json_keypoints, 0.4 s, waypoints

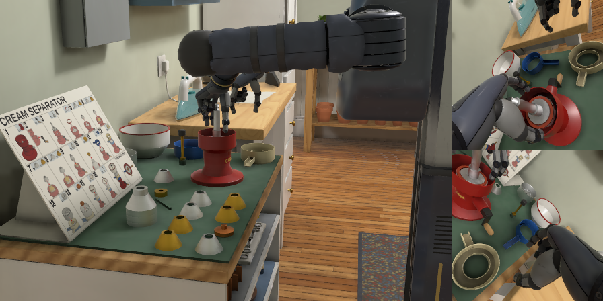R 425 -413 158, 0 -1 -100, 92 40 0, 37, tips 15 11 125, 15 83 126, 7 43 74, -10 40 66, -21 39 60. L 463 -164 164, 0 1 -100, -62 79 0, 79, tips 16 1 124, 24 -91 125, 7 -94 125, -10 -43 55, -22 -42 50. Base. Camera 156 1319 517, 18 -95 -27, -98 -19 0
{"right": {"points": [425.4, -412.1, 278.3, 399.1, -424.6, 158.4, 451.6, -401.8, 158.2], "thumb": [15.3, 10.9, 124.6], "index": [15.2, 82.6, 125.6], "middle": [6.5, 43.5, 74.0], "ring": [-9.7, 40.1, 65.9], "little": [-21.2, 39.5, 59.6]}, "left": {"points": [463.0, -164.4, 283.6, 432.3, -124.7, 163.9, 493.6, -202.6, 163.4], "thumb": [15.6, 1.2, 123.8], "index": [23.8, -91.5, 125.2], "middle": [6.8, -94.2, 125.1], "ring": [-10.1, -42.7, 55.5], "little": [-21.9, -41.8, 50.4]}, "base": [0.0, 0.0, 0.000]}

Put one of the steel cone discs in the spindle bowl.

{"right": {"points": [425.1, -412.0, 278.5, 398.9, -424.5, 158.6, 451.3, -401.8, 158.4], "thumb": [15.3, 11.1, 124.6], "index": [15.5, 82.8, 125.6], "middle": [6.5, 43.7, 73.4], "ring": [-9.8, 40.0, 65.8], "little": [-20.9, 39.5, 59.3]}, "left": {"points": [473.1, -161.2, 352.1, 446.5, -127.9, 232.0, 499.4, -195.0, 232.1], "thumb": [14.6, -9.6, 124.2], "index": [23.8, -82.5, 125.2], "middle": [6.8, -84.2, 125.2], "ring": [-10.0, -40.4, 66.1], "little": [-21.0, -38.8, 59.7]}}
